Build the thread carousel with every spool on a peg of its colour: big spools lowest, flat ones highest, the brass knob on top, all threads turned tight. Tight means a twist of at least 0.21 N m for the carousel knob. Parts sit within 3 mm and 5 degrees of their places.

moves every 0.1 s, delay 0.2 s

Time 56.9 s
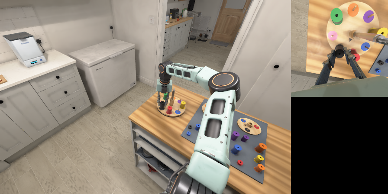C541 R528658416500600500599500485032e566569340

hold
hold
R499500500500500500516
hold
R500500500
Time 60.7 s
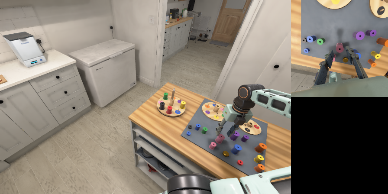C541 R605652352500600500599500486048e605554268

R501522500e506514503
R500520500
R500513500500500500480
R500507500
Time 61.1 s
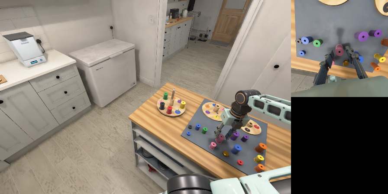C541 R605660352500600500599500486048e607559270

R500504500
hold
hold
R500493500
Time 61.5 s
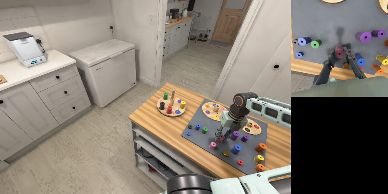C541 R606662352500600500599500486032e608560270

R499483500500500500496
R496472503
R491467507
R481472516
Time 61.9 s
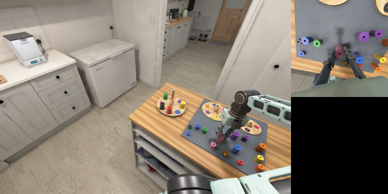C541 R605655352500600500599500485031e606556269

R471481525
R464489531
R461494533
R459496533e492502536
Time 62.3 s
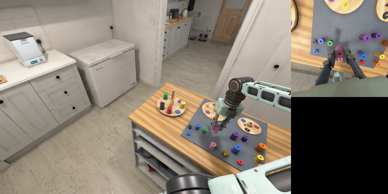C541 R593646362500600499599500486031e603551278

R459497533
R459497534
R460497534
R460497534501500500500
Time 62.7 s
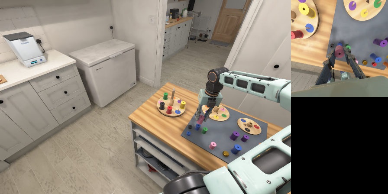C541 R575644377500600499599500486031e597551296

R459497534
R459497533
R459496534
R460496535
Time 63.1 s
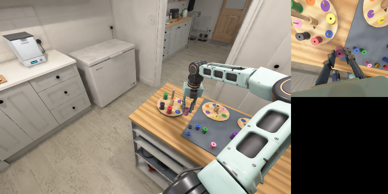C541 R557643391500600499599500486031e588553313

R461497534
R461497537
R465496540
R470497545
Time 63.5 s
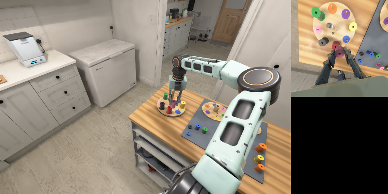C541 R539641407500600499599500486031e575557329

R476498547
R482505543
R488512535
R495517520
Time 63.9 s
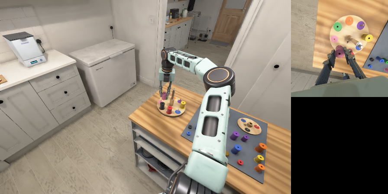C541 R528641426499600498599500486031e556567344

R500517507
R502511501
R501504500501500500500
R501500500
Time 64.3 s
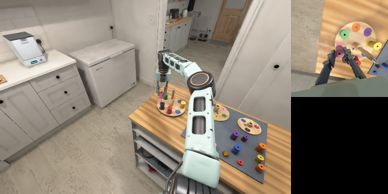C541 R526648431500600499599500486031e551572348

hold
hold
hold
R500505499
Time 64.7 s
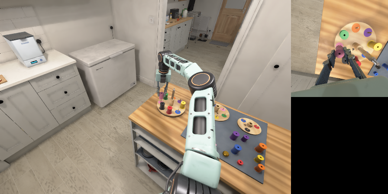C541 R527648431500600500599500486031e551572347

R500511499
R500517500
R499520500
R499520500
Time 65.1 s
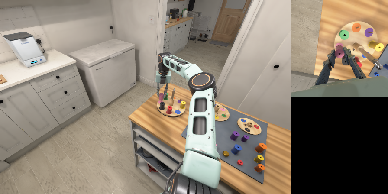C541 R527652431500600500599500486031e552574348

R500515500
R500507500
hold
R500500500
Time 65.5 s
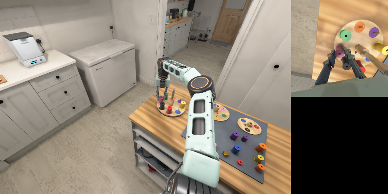C541 R527659431500600500599500486031e552577348

hold
R500500500500500500516
hold
hold
hold
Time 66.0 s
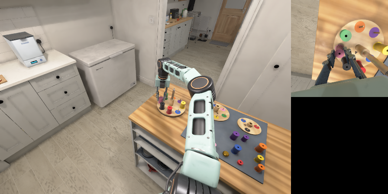C541 R527659431500600500599500486044e552577348

R500499500
R500492500
R500484499
R502477492
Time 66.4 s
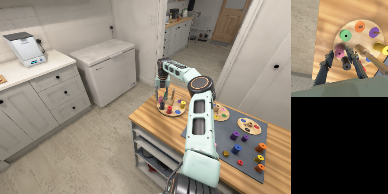C541 R526658431500600500599500486048e552576348

R503475483500501500500
R506481468500503500500
R509491456500505500500
R516499452500506500500
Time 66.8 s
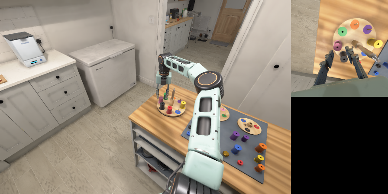C541 R528648423500600501599500484048e560567342

R523501453500507501500e541480464
R531502458500507501500e537485465
R538502464500508500500e533487464
R542502470500509500500
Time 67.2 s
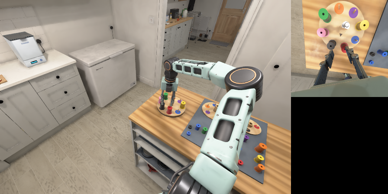C541 R538648404501600502597500474048e577557327

R546502474500509500500
R546502476500509500500
R547502476500510500500
R547501477501510500500
